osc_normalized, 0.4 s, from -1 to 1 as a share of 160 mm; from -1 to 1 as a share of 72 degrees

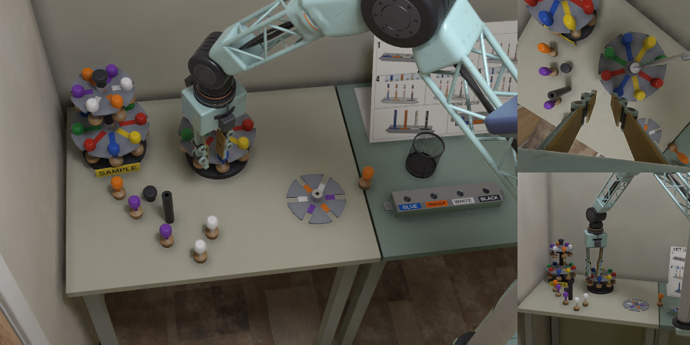R 560 661 933, 5 2 -100, 45 -89 0, 38. Camera -424 761 2296, 55 -12 -82, -15 -99 5

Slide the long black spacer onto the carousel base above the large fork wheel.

[-0.284, 0.426, 0.023, -0.009, 0.025, -0.221, 0.57]
